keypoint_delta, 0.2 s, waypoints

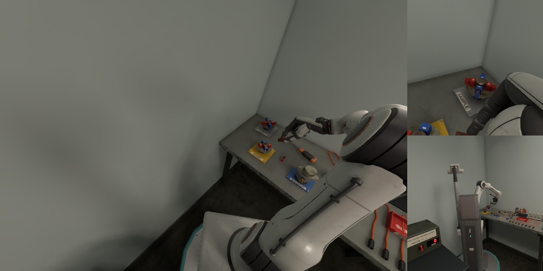R 458 571 511, -42 91 0, 9 4 100, 0, tips 21 52 177, 23 79 179, 9 64 89, -14 60 80, -31 59 73. Base. Camera 1484, 0 73 68, 100 0 0

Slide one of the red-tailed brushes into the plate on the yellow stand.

R487516493501499500501500500t502519493i504480493m500500500r499500500l501499501 B500500500
